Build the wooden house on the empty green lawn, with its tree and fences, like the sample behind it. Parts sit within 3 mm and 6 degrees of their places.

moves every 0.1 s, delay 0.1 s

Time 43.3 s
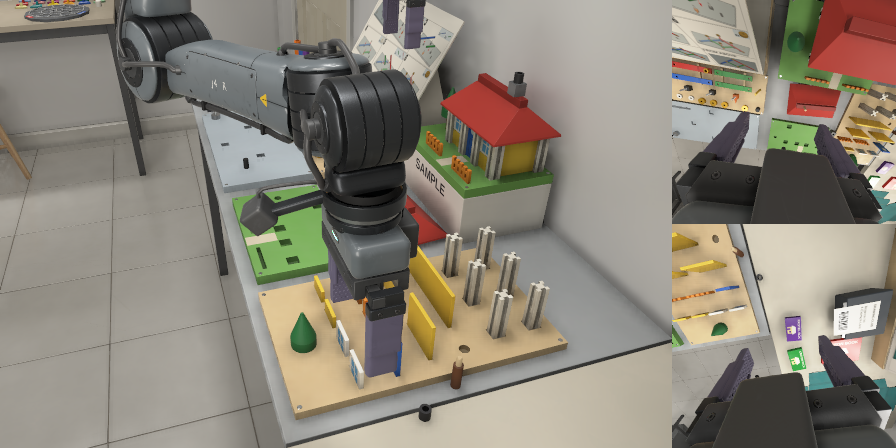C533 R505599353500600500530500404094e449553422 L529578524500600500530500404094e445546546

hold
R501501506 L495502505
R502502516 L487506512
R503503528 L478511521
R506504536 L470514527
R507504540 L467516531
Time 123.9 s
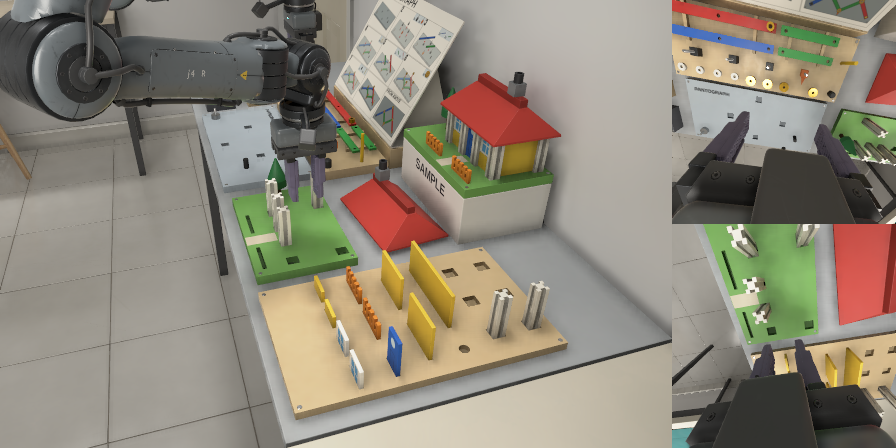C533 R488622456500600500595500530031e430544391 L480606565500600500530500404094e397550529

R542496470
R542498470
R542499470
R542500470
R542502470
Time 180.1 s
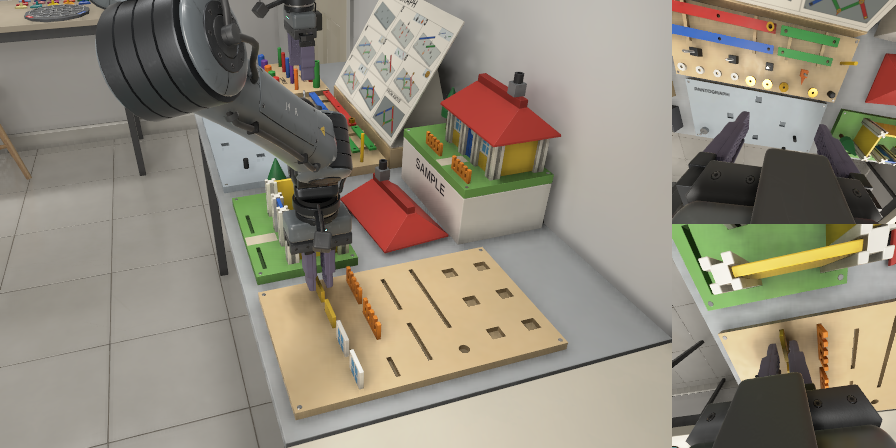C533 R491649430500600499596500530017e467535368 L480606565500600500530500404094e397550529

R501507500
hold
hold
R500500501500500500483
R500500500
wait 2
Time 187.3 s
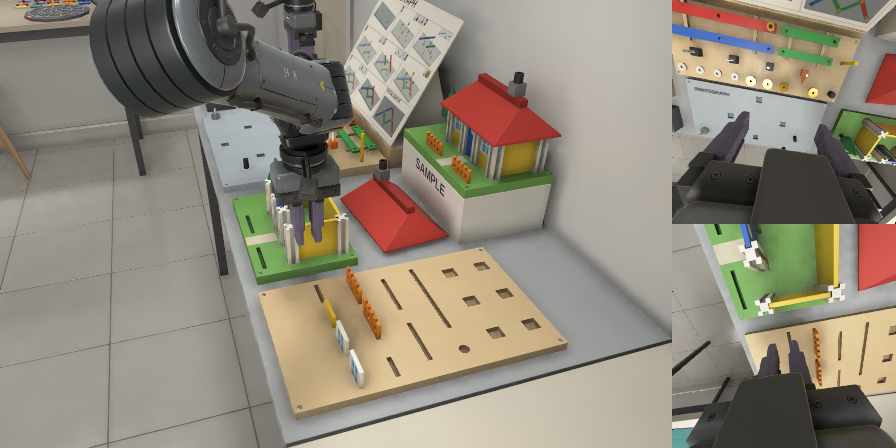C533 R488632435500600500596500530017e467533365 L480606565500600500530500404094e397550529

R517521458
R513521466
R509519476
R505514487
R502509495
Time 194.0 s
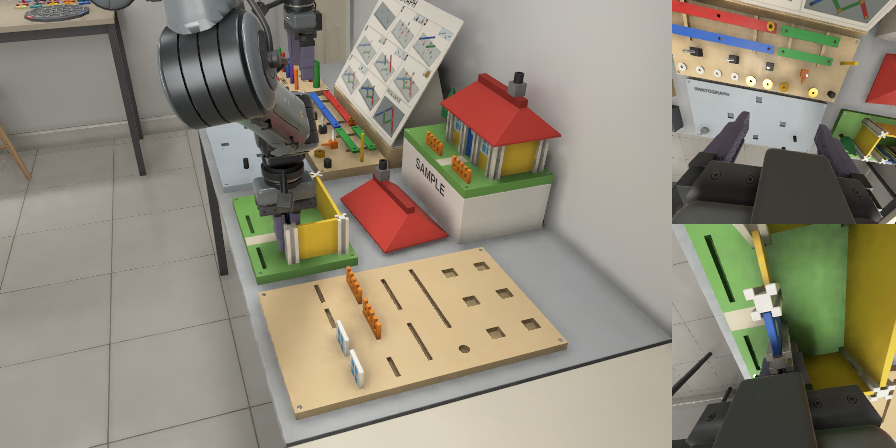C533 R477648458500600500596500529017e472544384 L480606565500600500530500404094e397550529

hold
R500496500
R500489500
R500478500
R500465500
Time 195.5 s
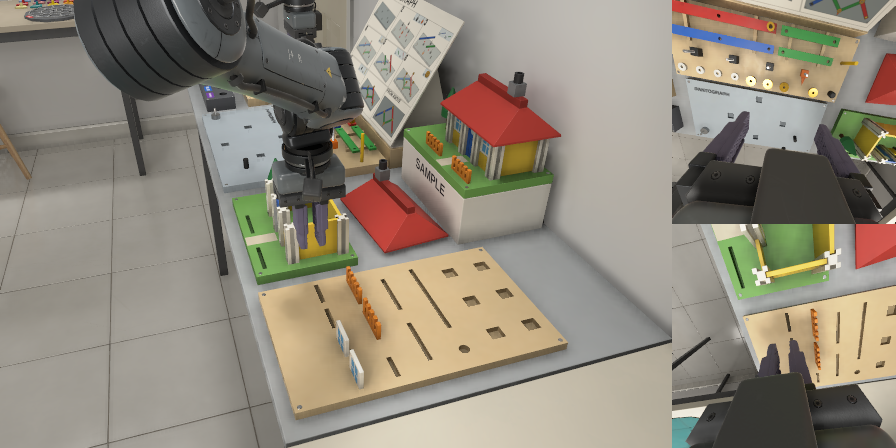C533 R490626426500600500596500529017e468526358 L480606565500600500530500404094e397550529

R518515456
R516519458
R514521464
R511521474
R507519484
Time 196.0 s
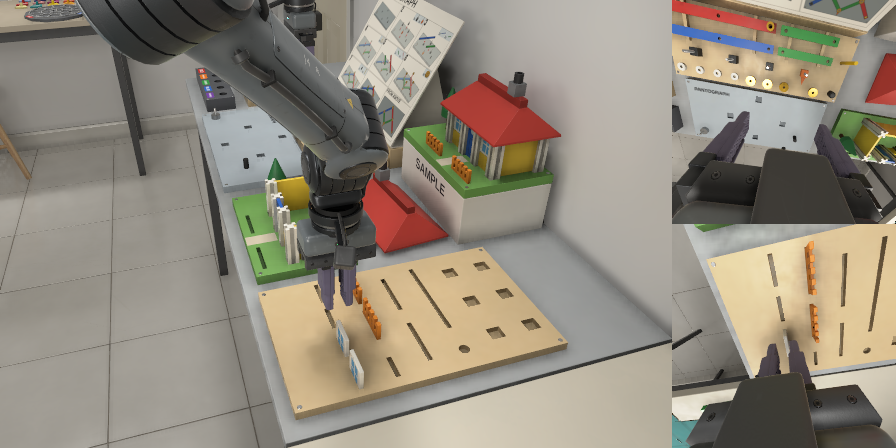C533 R499636404500600500595500530017e471517351 L480606565500600500530500404094e397550529

R502515493
R500510498
R500506500
R501503500
R501502500
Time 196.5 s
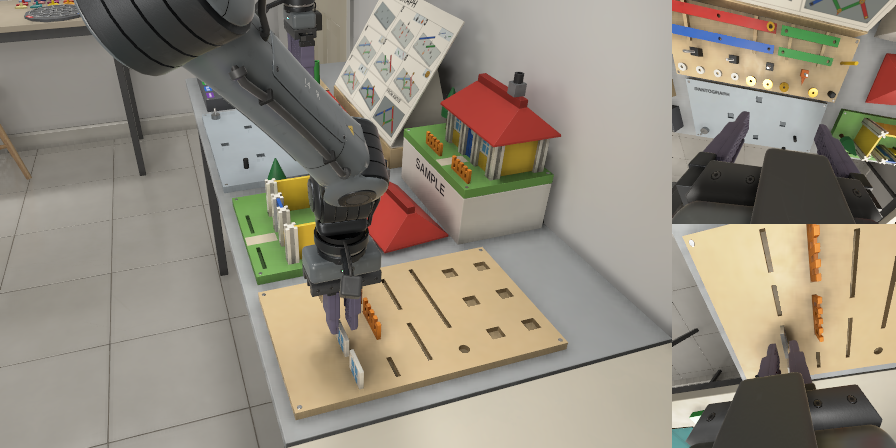C533 R500642401500600500596500530017e471519353 L480606565500600500530500404094e397550529

R500501500
hold
hold
hold
R500511501
R500520501499501501500
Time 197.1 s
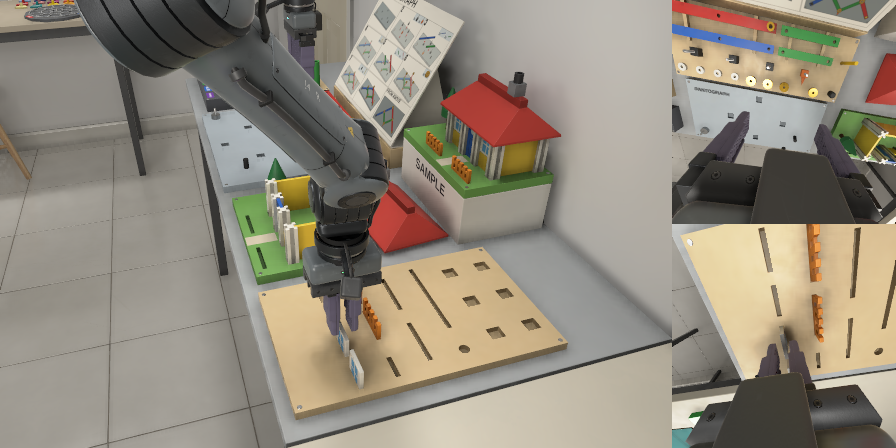C533 R501643401500600500595500530017e471520353 L480606565500600500530500404094e397550529

R499516502
R500508500500500500500
hold
R500500500
hold
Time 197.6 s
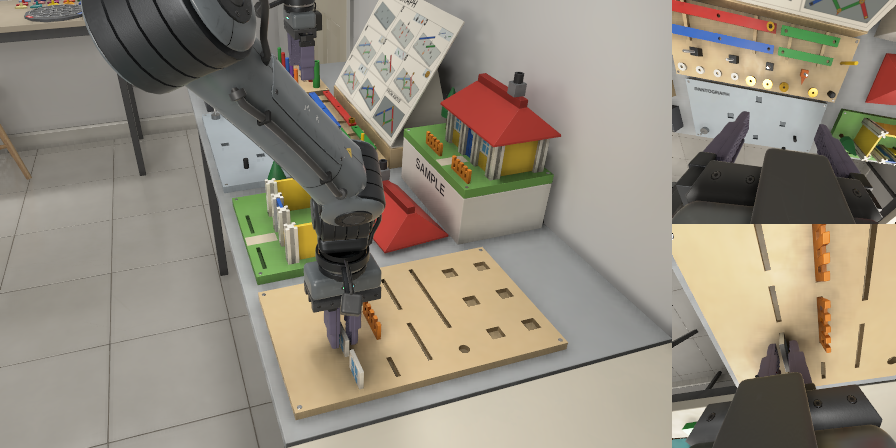C533 R500649401500600500596500529017e470524357 L480606565500600500530500404094e397550529

R500500500500500500483
hold
hold
hold
hold
hold
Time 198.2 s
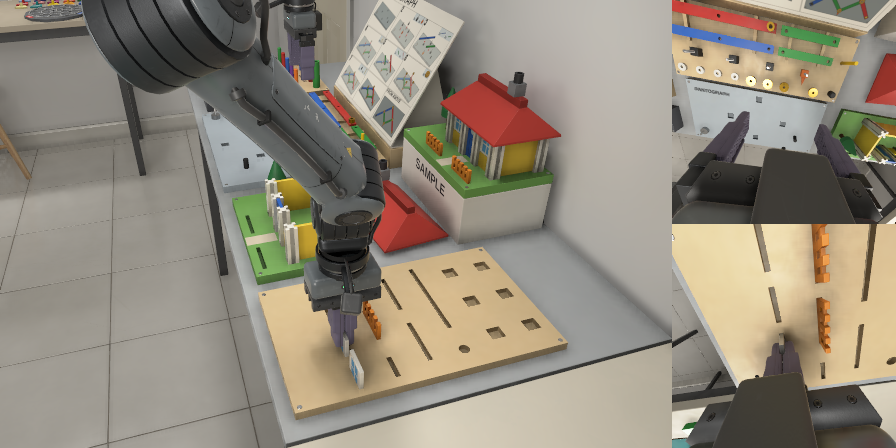C533 R500649402500600500596500529005e470524357 L480606565500600500530500404094e397550529

R500495500
R500487500
R497478507
R491470521
R487468534
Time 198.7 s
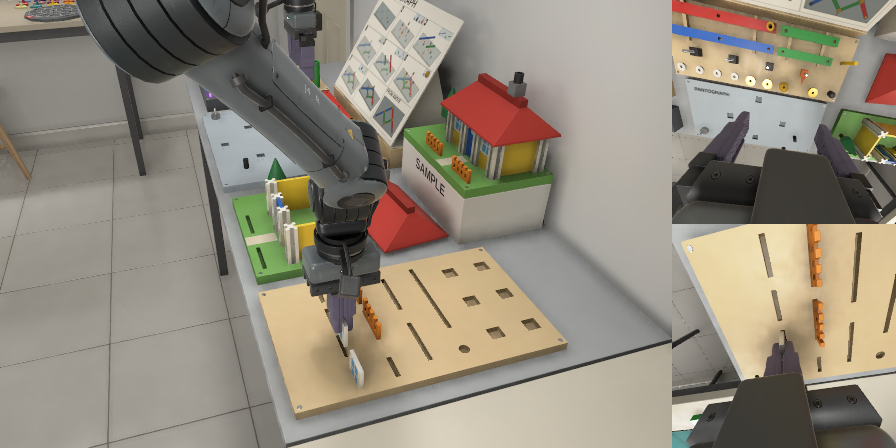C533 R500642404500600500596500529005e471521355 L480606565500600500530500404094e397550529

R485472543
R483477548
R481481550
R481484550
R482485550
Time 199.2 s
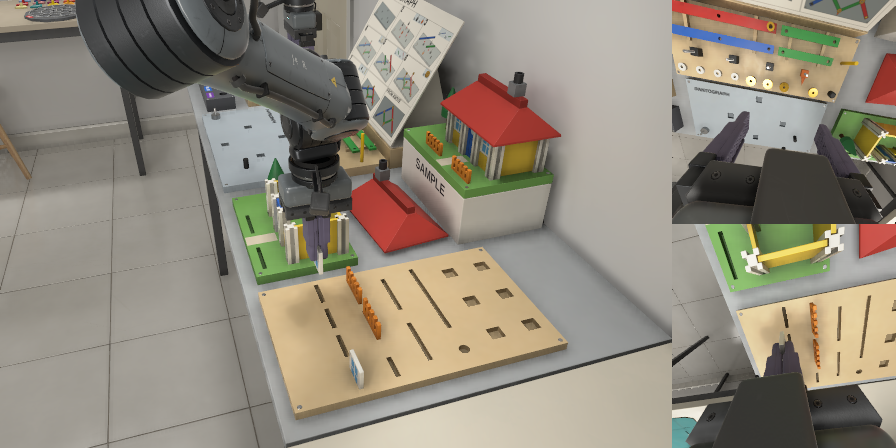C533 R490628428500600500596500529005e469526358 L480606565500600500530500404094e397550529

R481487550
R481488551
R481490551
R481493551
R480495551
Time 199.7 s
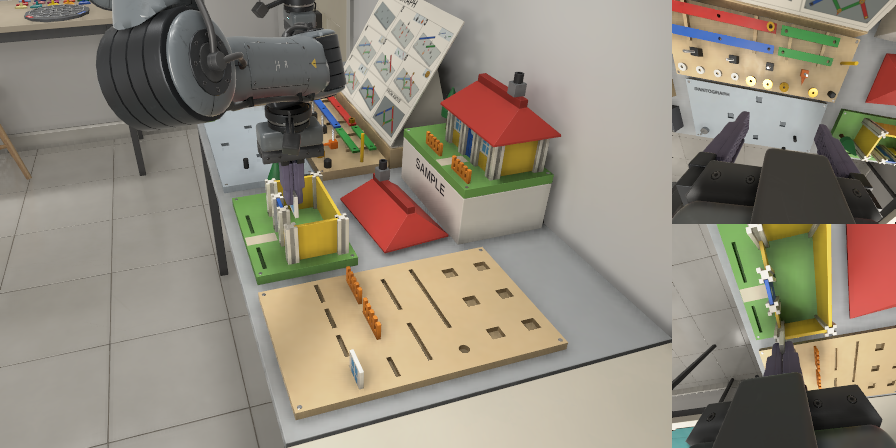C533 R480622456500600500596500529005e462542377 L480606565500600500530500404094e397550529

R480498551
R482502547
R486507539
R491511527
R495512513
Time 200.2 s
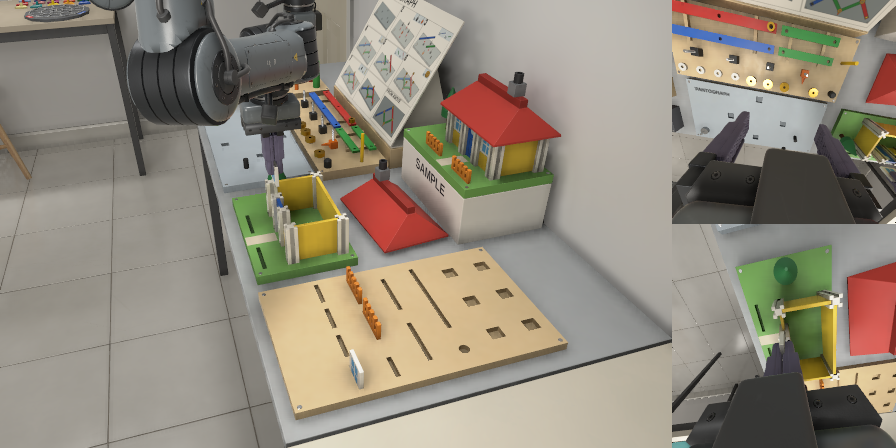C533 R470623481500600499596500529005e460551399 L480606565500600500530500404094e397550529

R498510504501499500500
R499507500
R500504500500500500500
hold
hold
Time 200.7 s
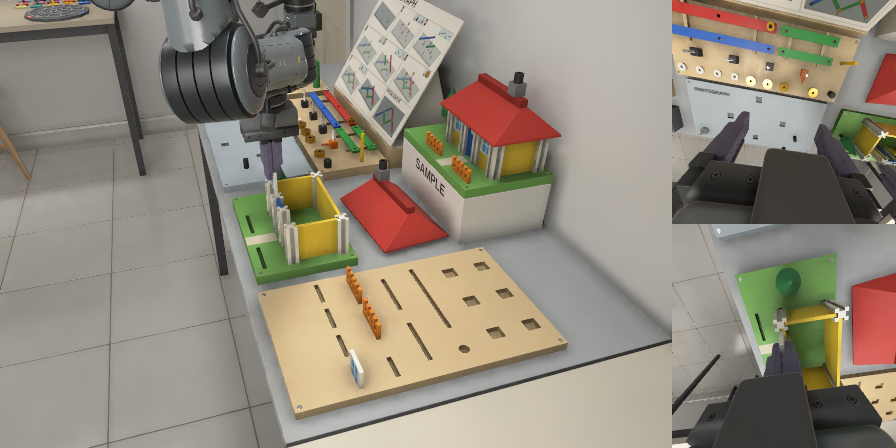C533 R470627483500600500596500530005e467551401 L480606565500600500530500404094e397550529

R500501500
hold
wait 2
R500500500500500500504
R500502500500501500500
R500505500
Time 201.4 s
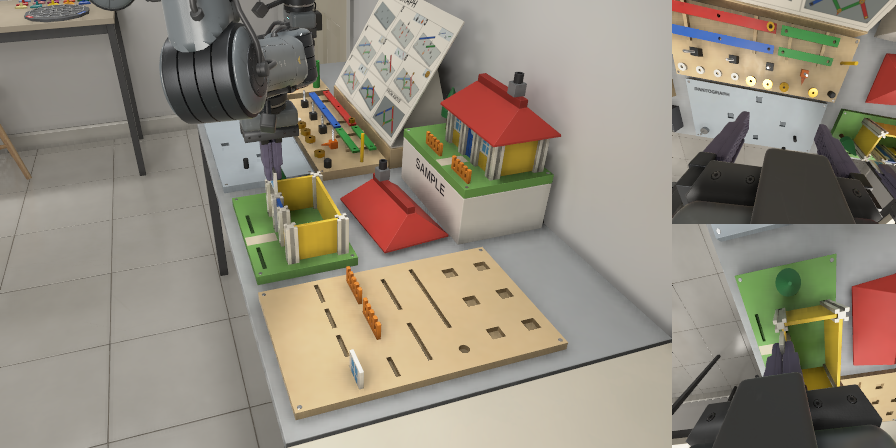C533 R470627483500600500596500529005e467551401 L480606565500600500530500404094e397550529

R500508500
R500512500
R500515500
R500517500
R500517500
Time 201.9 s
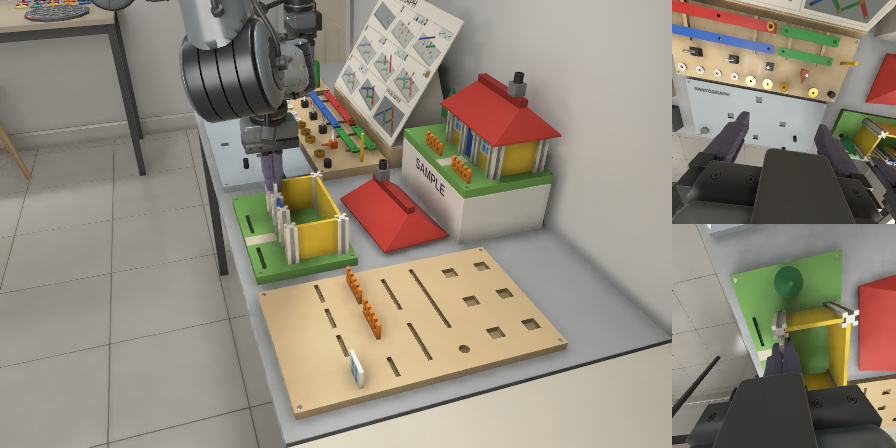C533 R470634483500600500596500529005e472550402 L480606565500600500530500404094e397550529

R500513500
R500507500
R500503501
hold
hold
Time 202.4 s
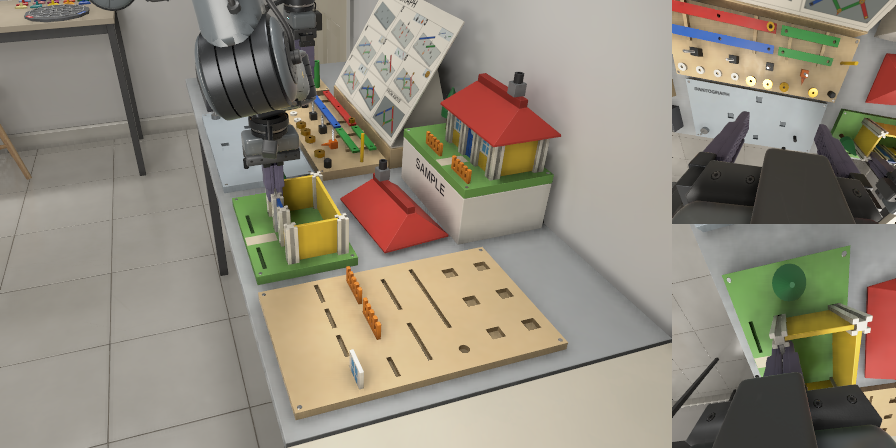C533 R470639483500600500596500529005e475550403 L480606565500600500530500404094e397550529

hold
R500500500500500500512
hold
hold
hold
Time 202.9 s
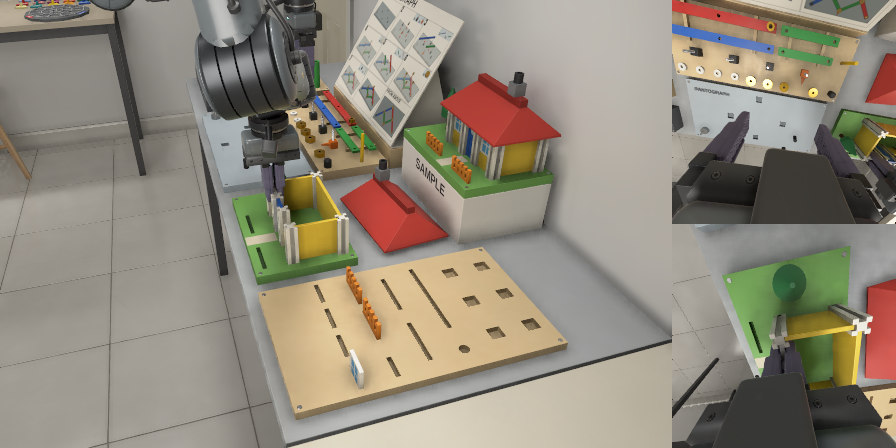C533 R470639483500600500596500529015e475550403 L480606565500600500530500404094e397550529

hold
hold
R500496500
R500488500
R500477497
R502464492
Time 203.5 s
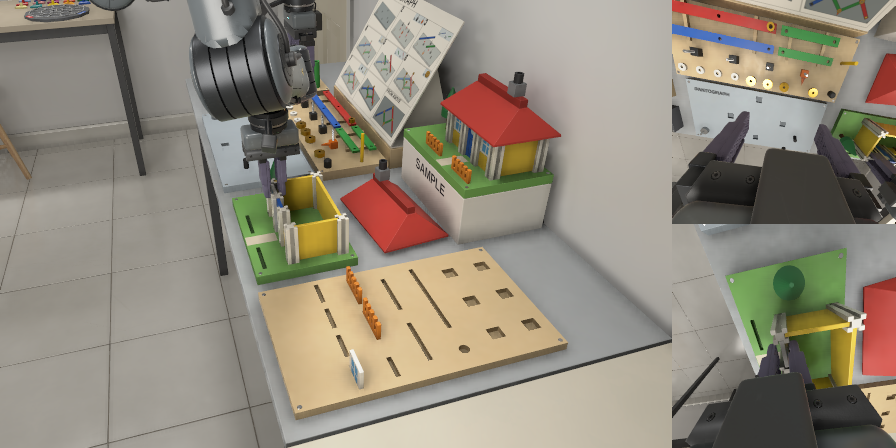C533 R470635483500600500596500529017e474550402 L480606565500600500530500404094e397550529

R508464479
R514476463
R518488452
R519495449
R519499449
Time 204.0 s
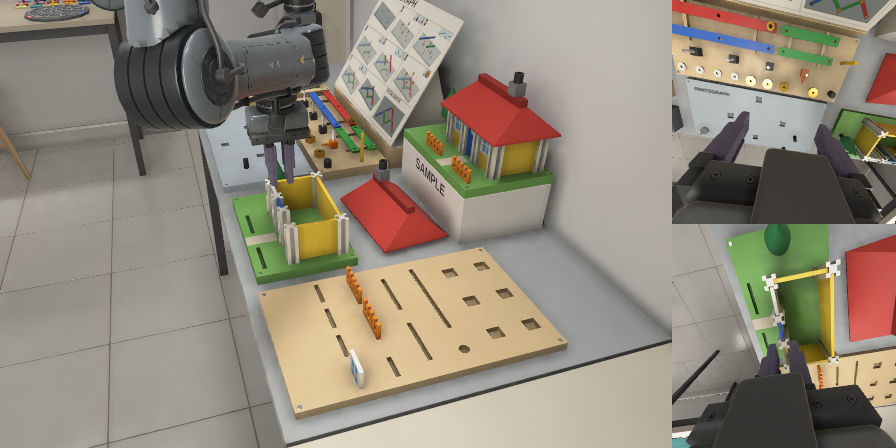C533 R476621466500600500596500529017e460548390 L480606565500600500530500404094e397550529

R518502449
R518505449
R518507450
R518507451
R518509451
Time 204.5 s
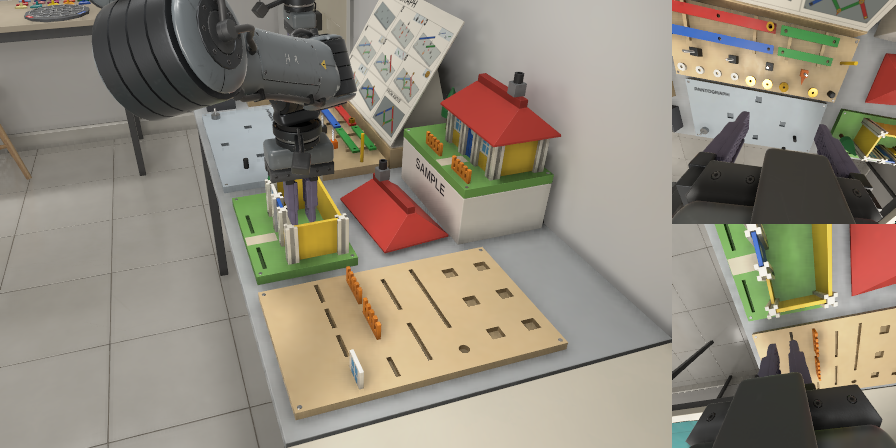C533 R486624438500600500596500529017e466534366 L480606565500600500530500404094e397550529

R518510451500499500500
R518511451
R518512451
R518513451
R518515453
